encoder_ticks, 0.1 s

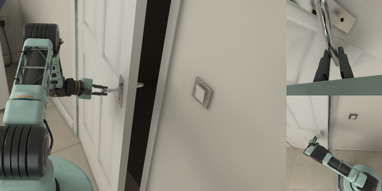R joints 29 75 -1 82 85 -71 -154, 473 -502 960, -29 -92 -25, -56 37 -74, 17. Torso joints 314. Camera -581 129 1970, 61 -48 -64, -54 -83 11
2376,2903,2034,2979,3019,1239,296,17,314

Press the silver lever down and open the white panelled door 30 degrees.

2330,2897,2089,2964,3105,1163,399,0,314
